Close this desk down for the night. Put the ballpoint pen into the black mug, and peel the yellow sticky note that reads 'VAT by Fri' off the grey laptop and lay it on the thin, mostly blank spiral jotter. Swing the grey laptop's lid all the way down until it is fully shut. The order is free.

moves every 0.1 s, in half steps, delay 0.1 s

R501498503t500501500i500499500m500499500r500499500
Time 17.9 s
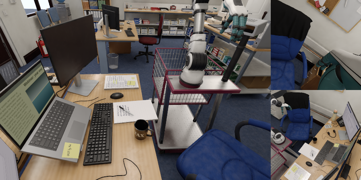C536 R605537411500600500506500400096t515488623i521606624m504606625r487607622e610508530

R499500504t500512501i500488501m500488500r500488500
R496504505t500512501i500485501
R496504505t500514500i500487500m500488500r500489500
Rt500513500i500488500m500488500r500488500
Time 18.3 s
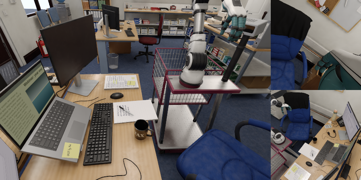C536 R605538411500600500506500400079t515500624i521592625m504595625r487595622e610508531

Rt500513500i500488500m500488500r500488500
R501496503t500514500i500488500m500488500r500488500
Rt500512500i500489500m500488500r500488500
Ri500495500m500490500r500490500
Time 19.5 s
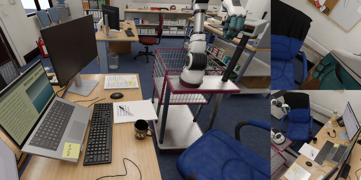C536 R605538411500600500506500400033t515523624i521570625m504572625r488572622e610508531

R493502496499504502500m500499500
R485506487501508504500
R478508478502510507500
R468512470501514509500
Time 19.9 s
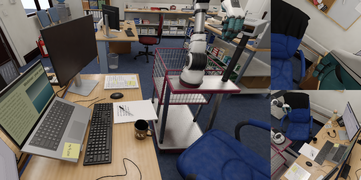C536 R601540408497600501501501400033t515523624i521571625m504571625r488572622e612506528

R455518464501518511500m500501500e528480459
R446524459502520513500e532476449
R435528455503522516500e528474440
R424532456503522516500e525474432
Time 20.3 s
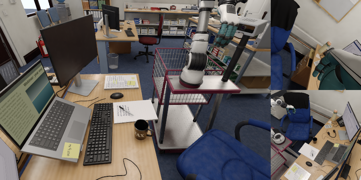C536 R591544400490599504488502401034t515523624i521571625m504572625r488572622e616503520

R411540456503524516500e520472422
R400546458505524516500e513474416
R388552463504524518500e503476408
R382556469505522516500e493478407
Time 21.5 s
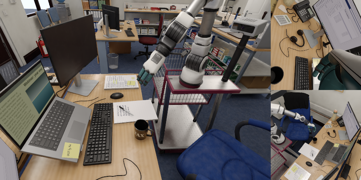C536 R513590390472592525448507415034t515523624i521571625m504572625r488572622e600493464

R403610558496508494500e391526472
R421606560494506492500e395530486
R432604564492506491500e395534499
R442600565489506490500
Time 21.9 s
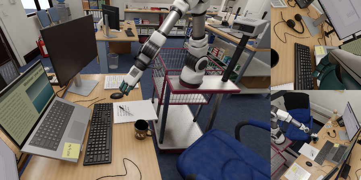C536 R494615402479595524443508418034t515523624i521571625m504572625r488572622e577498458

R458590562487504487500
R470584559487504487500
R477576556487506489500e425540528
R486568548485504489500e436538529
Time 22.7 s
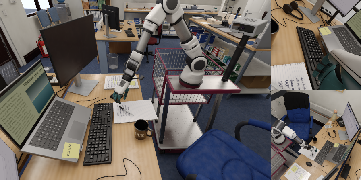C536 R483648422496600506439502421034t515523624i521571625m504572625r488572622e544515471

R502522520491502495500
R501514515493502496500
R501506509
hold
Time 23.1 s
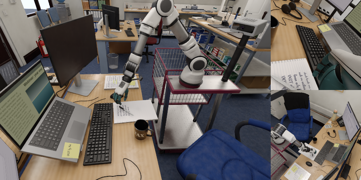C536 R483654426500600500437500422034t515523624i521571625m504572625r488572622e539519476

hold
hold
R503520503t500503500i500499500m500499500r500496500
R505542504500498500500t501515497i500492499m500496499
R506552502t500505500i500497500m500499500
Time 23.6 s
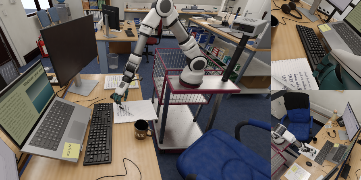C536 R484656426500600500437500422033t515523624i521571625m504572625r488571622e537521475

R506550502t501516496i500490498m500494499
R506538502t500500501i500499500m500499500
R503526503t501509497i500493498m500496499
R503520503t499489502i500505501m500501501
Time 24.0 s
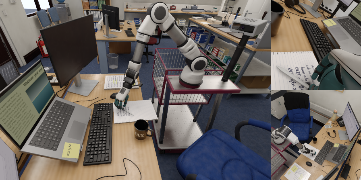C536 R484667426500600500438500421012t516537622i521563624m504567624r488568622e531527469

R501518503t499490502
Rm500501501
R502500501
Rt500497501
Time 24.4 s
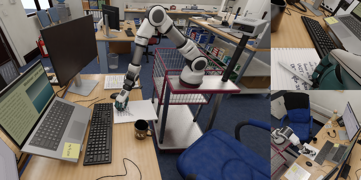C536 R484670426500600500438500421023t515529624i521566625m504567625r488568622e529530467

Ri500501501
Rt500503501i500498501m500496501r500495500
Ri500497500m500495500
Rt500505500i500495500m500494500r500494500
Rt500506500i500494500m500494500r500494500
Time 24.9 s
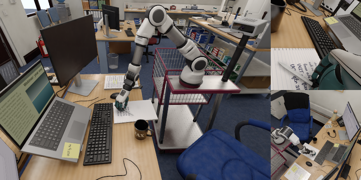C536 R484670426500600500438500421019t515529625i521564625m504563625r488564622e529530467

Rt500507499i500495500m500495500r500494500
Rt500508499i500495500m500494500r500494500
Rt500509499i500495500m500494500r500494500
Ri500495500m500494500r500494500
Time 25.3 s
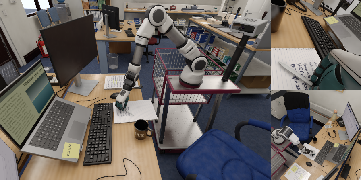C536 R485670426500600501438501421009t515532625i521558626m504556626r488556622e529529467

Rt500508499i500494500m500498499
Rt501507498i500498499m500498499r500495500
Rt501513496i500496498m500497498
Rt502518494i499494497m501495498r500497499
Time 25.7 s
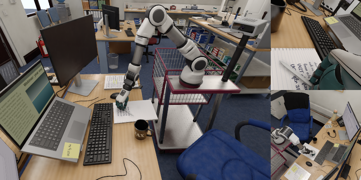C536 R485670426500600501438501421006t515533626i521554626m504553626r487550622e529529467

Rt501519494i499492497
Ri499491496r501497499
Rm500495498r501498499
hold
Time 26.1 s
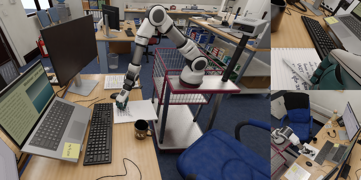C536 R484670426500600501438501421004t515534625i520554625m504552626r488549622e529530467

Rm500496498
R502498501
R502476501
R502450501
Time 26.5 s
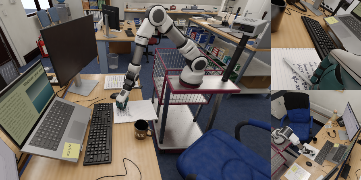C536 R484670426500600501438501421004t515535625i520555625m504552626r488549622e529529467

R501438503
R501436503
R501436503
R501440503
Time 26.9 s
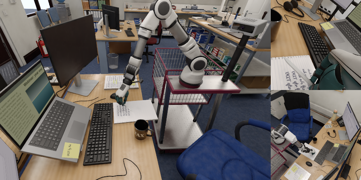C536 R484657426500600500438500421004t515535625i520555625m504553626r488548621e536522473

R499460502
hold
R502496501
hold
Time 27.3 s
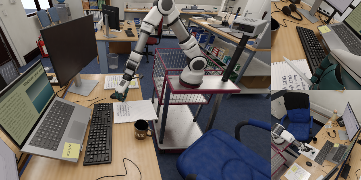C536 R484651426500600500438500421004t515535625i520555625m504553626r488548621e540518479

Rm500495498r499500500
hold
R508486490502494507500
R516464470508484521500
R525446456514476534500
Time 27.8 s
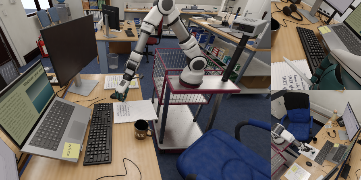C536 R485649424496600502441499419004t515535625i520555625m504553626r487549622e545514472

R527440452515474539500
R524442453515474539500
R524446453515474537500t500517494m501494497r501499500
R527450452515476537500
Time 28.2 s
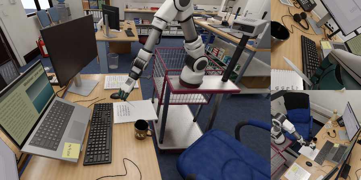C536 R489637414467594508459494409004t515535625i520555625m504553626r487549622e561506455

R527454450515476537500
R528460446515474537500
R527468446515474537500
R528474442515474539500
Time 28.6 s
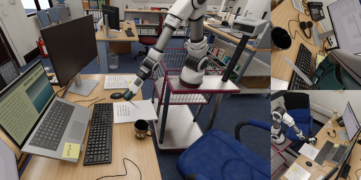C536 R493628404444582510476495403004t515535625i520555625m504553626r488548622e571503447

R530482441515474539500
R530490441513476536500
R530494434513476536500
R530498434515474537500
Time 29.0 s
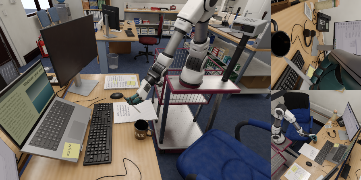C536 R499624388420560504498503400003t515535625i520555625m504553626r488548622e579505433

R531498432515474537500
R525498449511480529500
hold
R503496499501498504500
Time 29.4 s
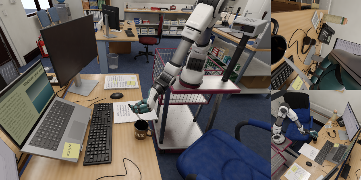C536 R504623376409541495512514402003t515535625i520555625m504553626r488548622e582509424

hold
hold
R508518503
R512538502e478526470
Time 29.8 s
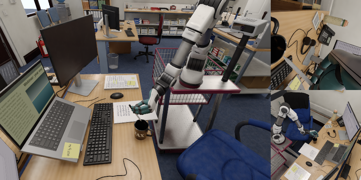C536 R504624376408539494512514402003t515535625i520555625m504553626r488548622e582510422

R514546503
R516546503
R516546503
R514544503t499517494i500491497m500493496
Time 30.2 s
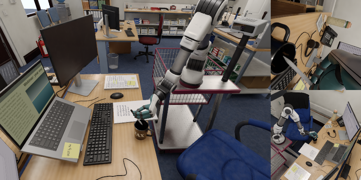C536 R506633376408539494512514402003t515535625i520555625m504553626r488548622e578515416

R514544503
R516546503
R516546503
R512540502
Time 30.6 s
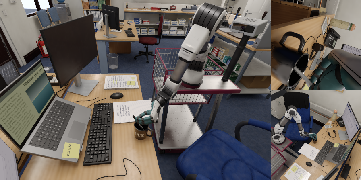C536 R509644376408539494512514402003t515535625i521555626m503553626r488548622e575524407

R508524503
hold
hold
hold
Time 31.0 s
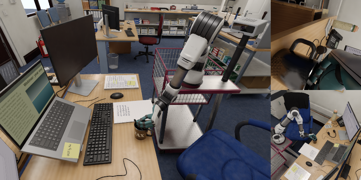C536 R511650376408539494512514402003t515535625i521555626m503553626r488548622e573530402

hold
hold
R500496500
hold
R502496501
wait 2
Rt499512496i500493497m501495497
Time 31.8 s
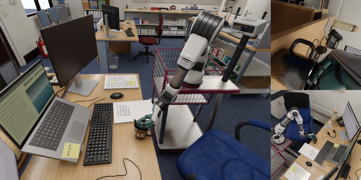C536 R511650376408539494512514402003t515535625i521555626m503553626r488548622e573529402

Rt500504499i500498499m500498499
Rt500499500i500501500m500501500r500501500
Rt500497500i500504500m500503500r500504500
Rt500496500i500505500m500505500r500505500
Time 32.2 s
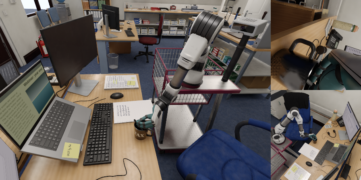C536 R511650376408539494512514402007t515533625i521556626m503554626r488549622e573529402

Rt500489499i500512500m500514499r500518500
Rt500493499i500509500m500512499r500517501
Rt500497500m501507500r500511500
Rt500501500
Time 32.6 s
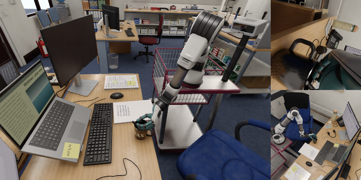C536 R511650376408539494512514402027t515525624i521567625m503567625r488566622e573529402

hold
Ri499500500
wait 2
R514460503
R521424501
R504414495497502497500
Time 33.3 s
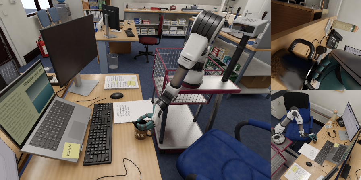C536 R512645376408539494512514402026t515526624i520567625m504568626r488567622e578522407

R473424485495502496500
R439444473494504494500i501500500e487472546
R416462466490504492500
R405472462490504492500
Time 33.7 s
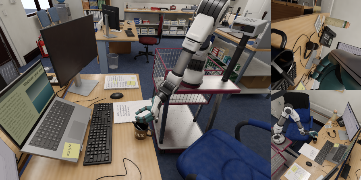C536 R506632372409542495511511401026t515526624i521567625m504568626r488567622e579515416

R405476462490504492500
R403480461490504492500
R403488461490504492500
R404500460490504492500
